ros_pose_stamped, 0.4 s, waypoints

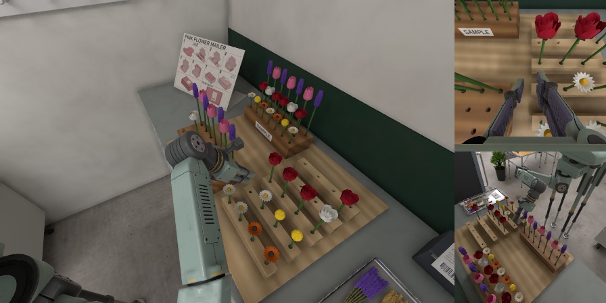R 764 84 137, 64 1 -77, 1 -100 0, 24. Base. Camera 549 -227 645, 31 60 -74, 88 -47 -2
pose: {position: {x: 0.7640, y: 0.0843, z: 0.1369}, orientation: {x: -0.940, y: -0.004, z: -0.342, w: 0.003}}
gripper: {position: 0.0240}
base: {forward: 0.0000, left: 0.0000, turn_left: 0.000}

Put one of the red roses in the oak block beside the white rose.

pose: {position: {x: 0.8366, y: 0.0554, z: 0.1089}, orientation: {x: -0.939, y: -0.003, z: -0.343, w: 0.000}}
base: {forward: 0.0004, left: -0.0003, turn_left: 0.000}
